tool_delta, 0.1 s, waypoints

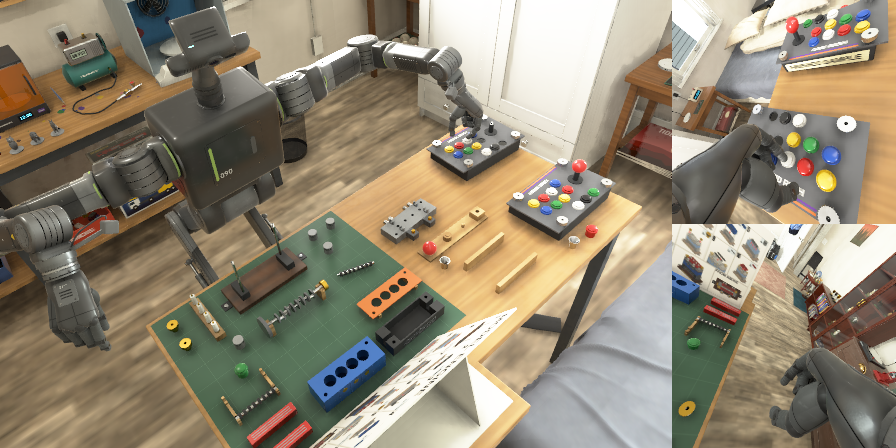R -506 741 499, 0 100 0, 38 0 -92, 19, tips 14 23 124, 15 71 126, 6 43 74, -10 41 66, -22 39 60. L 282 858 1203, -22 97 2, -97 -22 9, 19, tips 15 -23 124, 15 -70 125, 6 -43 74, -10 -40 66, -22 -39 59. Base. Camera 1735, -7 70 71, 99 10 0

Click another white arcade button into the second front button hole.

R501501500501499500499t500501500i500500501m500500500r500500499l500501499 L500500509499500500499t499500500i500499501m500500499r500500499l501500498 B500499500
